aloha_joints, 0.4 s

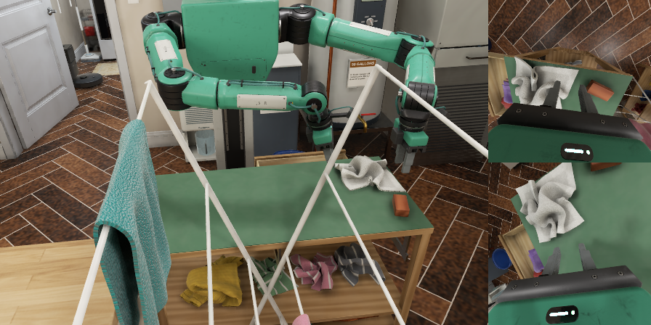R joints 81 -7 -90 71 87 -71 3, 546 248 932, -5 32 -95, 96 -25 -13, 37. L joints 70 60 -72 89 -99 93 115, 606 438 929, -5 0 -100, 100 -4 -5, 38. Torso joints 651. Base. Camera 1498 -81 1531, -85 7 -53, 10 99 -4
[1.221, 1.050, -1.258, 1.552, -1.722, 1.619, 2.011, 0.34, 1.408, -0.130, -1.571, 1.241, 1.523, -1.231, 0.059, 0.34, 0.651, 0.000, 0.000, 0.000]

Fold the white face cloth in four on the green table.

[1.195, 1.038, -1.268, 1.531, -1.731, 1.593, 1.988, 0.34, 1.390, -0.196, -1.557, 1.094, 1.535, -1.225, -0.194, 0.34, 0.651, 0.000, 0.000, 0.000]
